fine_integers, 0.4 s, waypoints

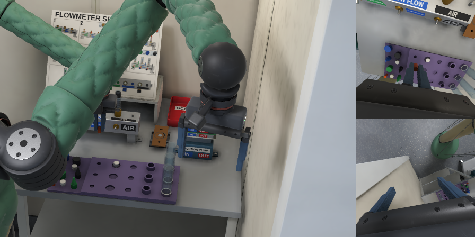R 81 -649 565, 0 0 -100, 0 100 0, 110. L 662 -164 154, 0 0 -100, 20 -98 0, 11. Base. Camera -871 -811 1272, 82 20 -54, 28 -96 7
8090,-64929,56487,7,-31393,-36,11000,66188,-16379,15403,31236,3200,-63,1094,0,0,0

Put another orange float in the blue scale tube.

8033,-64904,56482,7,-31406,-16,11000,75146,-9781,21399,31262,3211,-42,853,1,1,1
